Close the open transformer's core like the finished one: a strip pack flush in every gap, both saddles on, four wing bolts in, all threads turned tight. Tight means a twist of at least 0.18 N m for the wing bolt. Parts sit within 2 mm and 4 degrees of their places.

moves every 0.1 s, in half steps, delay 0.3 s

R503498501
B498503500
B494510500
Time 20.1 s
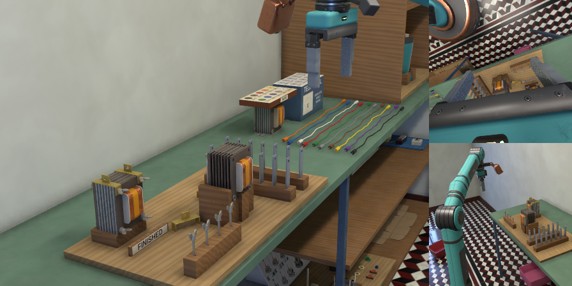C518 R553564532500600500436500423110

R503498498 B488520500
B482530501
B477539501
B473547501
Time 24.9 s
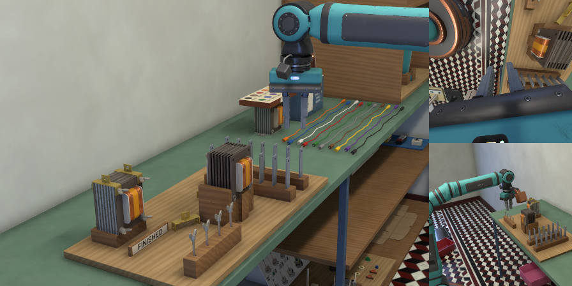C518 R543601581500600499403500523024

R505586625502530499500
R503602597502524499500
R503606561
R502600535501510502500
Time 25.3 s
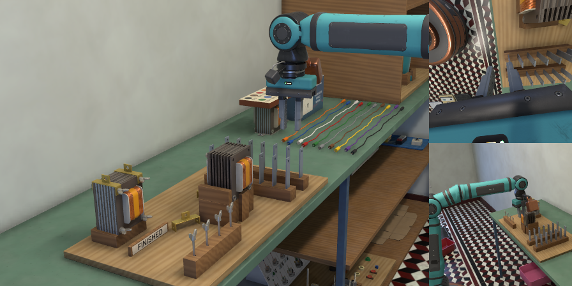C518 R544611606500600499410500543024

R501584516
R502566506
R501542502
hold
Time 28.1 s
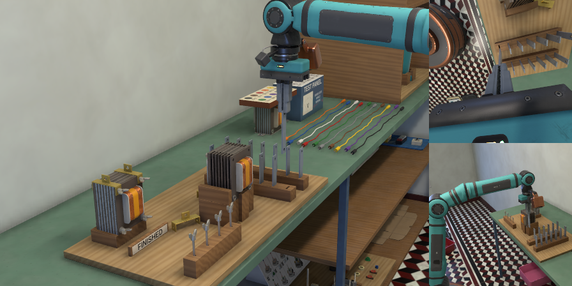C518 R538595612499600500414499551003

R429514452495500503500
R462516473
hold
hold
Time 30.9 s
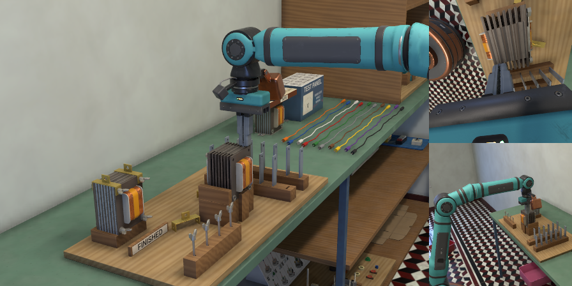C518 R516617597499600499414500551003

hold
hold
hold
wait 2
R503496501
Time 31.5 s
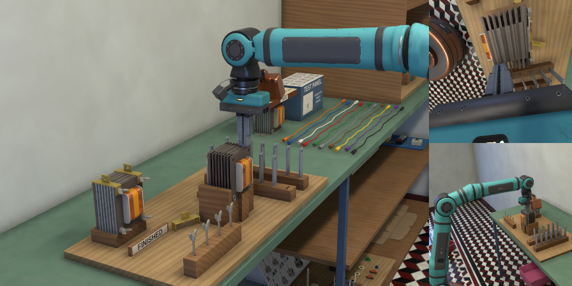C518 R516617597499600499414500551013

R509480506
R518468516
R543478546
R570500578502500499500
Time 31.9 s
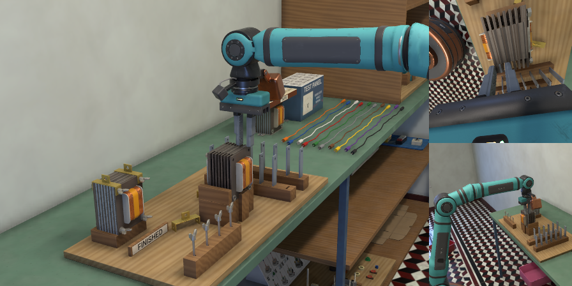C518 R516617597499600499414500551018

R590528604
R595546612
R584568595
R563584571
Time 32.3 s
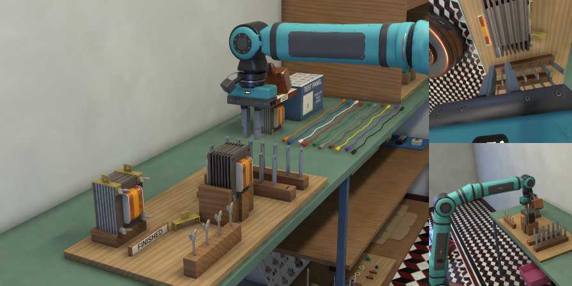C518 R522615605500600499414500551018

R540588541
R521578520
R509552506
hold
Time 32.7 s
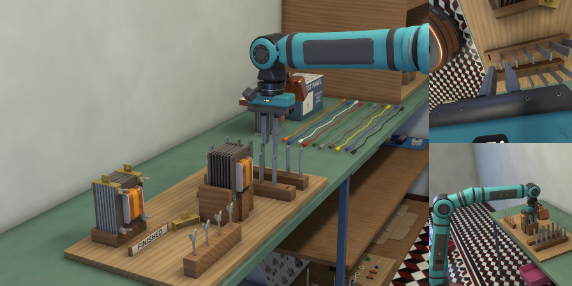C518 R534625619500600499414500551018

hold
hold
hold
R500498500500500500482
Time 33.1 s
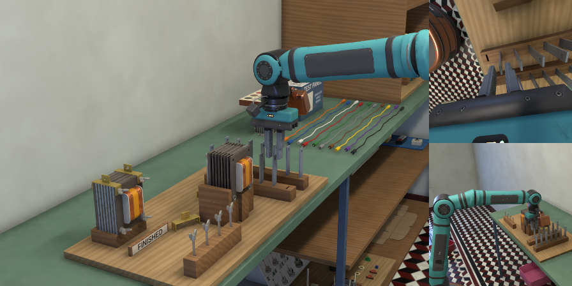C518 R535634621500600499414500551018

hold
hold
R502496499
R502492499
R502470499
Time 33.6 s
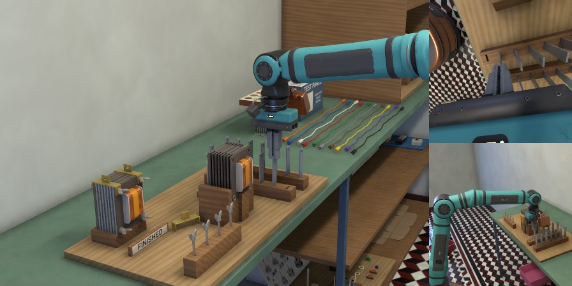C518 R535634621500600499414500551003

R502442499
R501400497
R499366496
R496336491
R489322483
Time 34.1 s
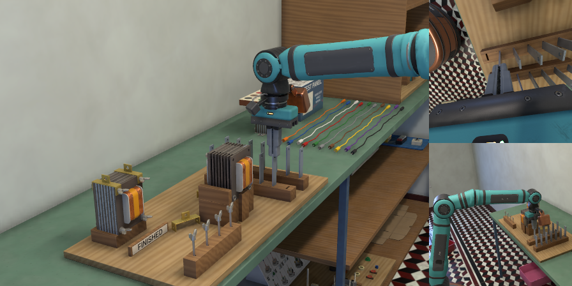C518 R535631621500600499414500551003

R471322464
R449336443498500501500
R419376413495500503500
R399424394493500504500
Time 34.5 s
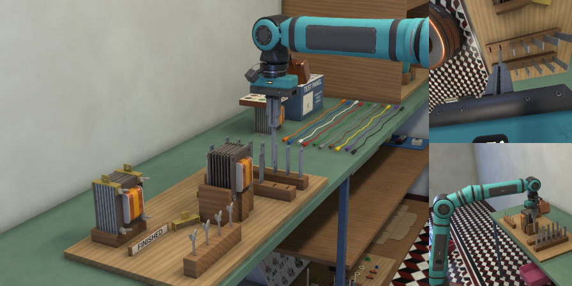C518 R535609620500600500414500551003

R405474400493500504500
R427506421493500504500
R457518452
hold
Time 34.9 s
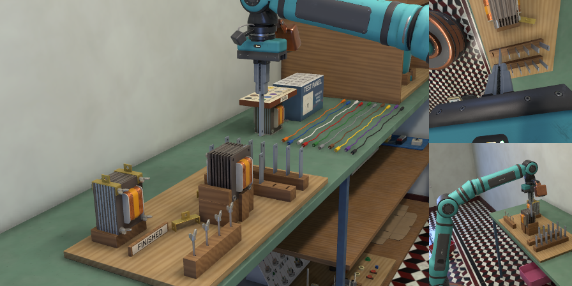C518 R522587608499600498414500551003

hold
hold
hold
hold
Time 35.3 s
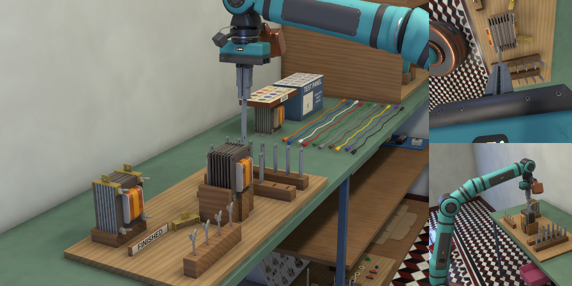C518 R515589600497600496414500551003

R500500500
R501502502502500499500
R501508502
R503514501
R502526499
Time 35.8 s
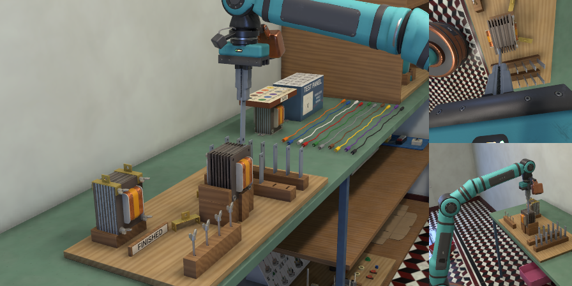C518 R515589600497600496414500551003

R502538496
R499552496
R498562494
R498570494
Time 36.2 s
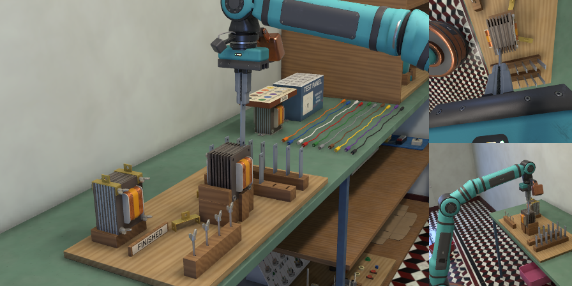C518 R515592600498600496414500551003

R499574496
R501574494
R502570496502500499500
R499562496506500498500
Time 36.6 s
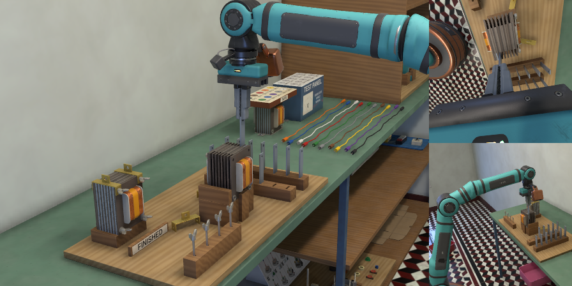C518 R514602599498600496414500551003

R499552496508500497500
R499534496
hold
R502506499502500499500
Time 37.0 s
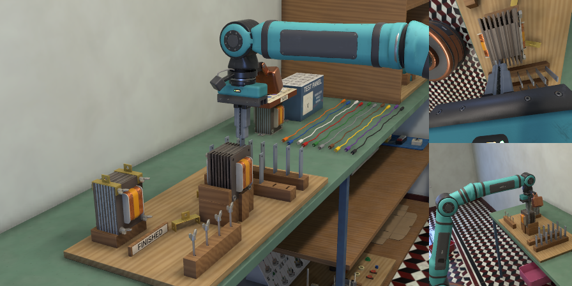C518 R514613599498600498414500551003

hold
R502498499
hold
R502496499500500500515
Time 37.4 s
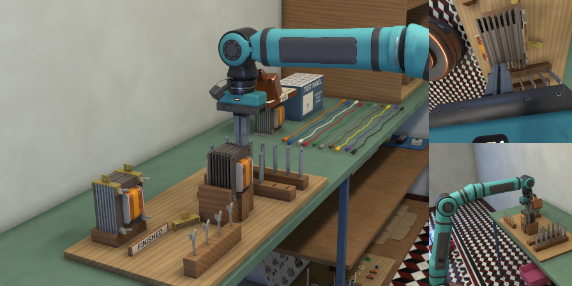C518 R514617598499600500414500551003

hold
hold
hold
R503494501
R506480505
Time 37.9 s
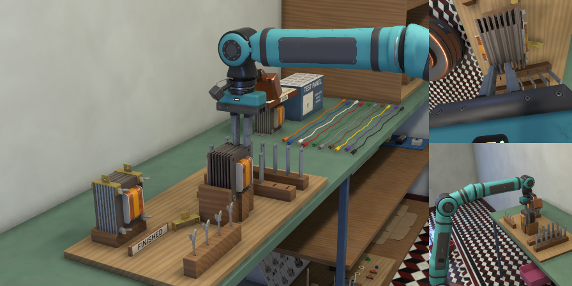C518 R514617598500600500414500551018

R512468518
R530478555
R549502593
R562528623
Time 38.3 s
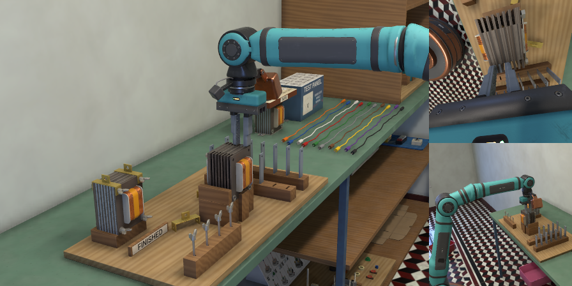C518 R514616598500600500414500551018

R567546631502500499500
R558568610
R545586583
R527590550
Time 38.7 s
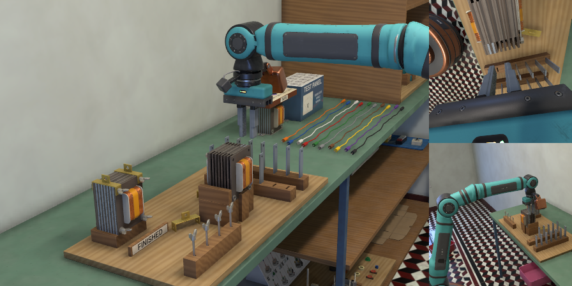C518 R520616612499600499414500551018

R515578526
R507550510
hold
R502508499
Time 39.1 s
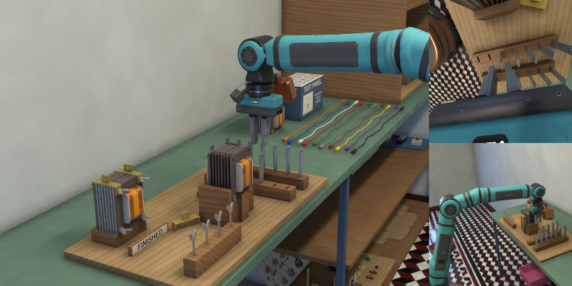C518 R526627625500600500414500551018

hold
hold
hold
R502498499500500500482
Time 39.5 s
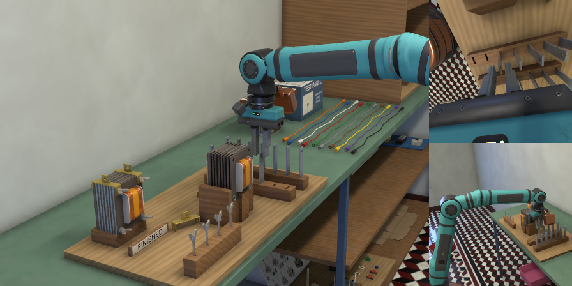C518 R527634626500600500414500551018

hold
hold
hold
R502494499
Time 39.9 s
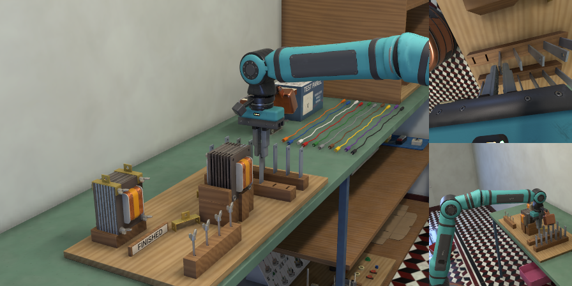C518 R527634626500600500414500551003

R502472499
R501442497
R501400497
R499366496
R497338492
R493322483
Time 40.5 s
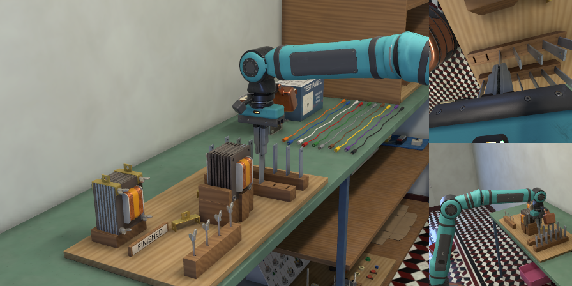C518 R527631626500600500414500551003

R481322462498500501500
R468334435
R446374399495500503500
R432420375493500504500
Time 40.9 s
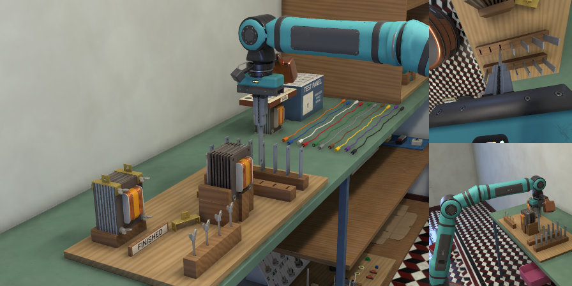C518 R527609625500600500414500551003

R435472380
R450506408495498503500
R472518444
hold
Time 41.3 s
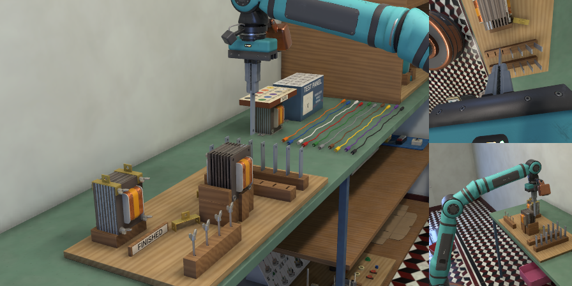C518 R518587610499600499414499551003

R498504489498500501500
R501500497
hold
hold
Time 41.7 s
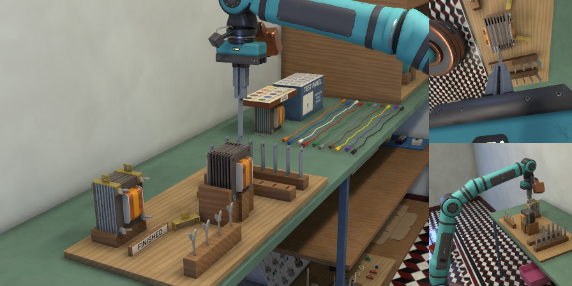C518 R513589601498600497414500551003

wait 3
R504498499
hold
hold
R503496501
hold
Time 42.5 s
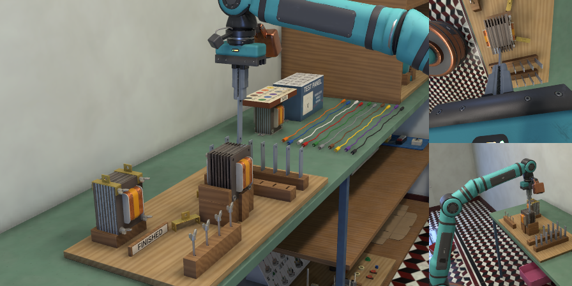C518 R513589601498600497414500551003

hold
R503506501
R502516499
R502528499
R502538499
R499552496
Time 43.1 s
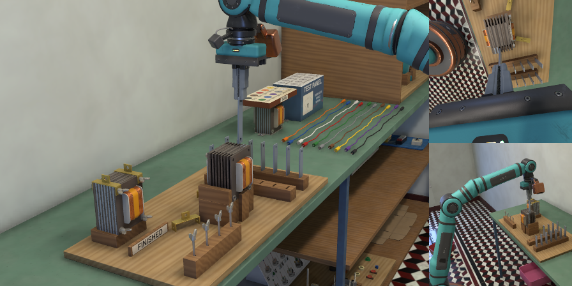C518 R513590601498600497414500551003

R498564494
R497570492
R498574494
R501574497
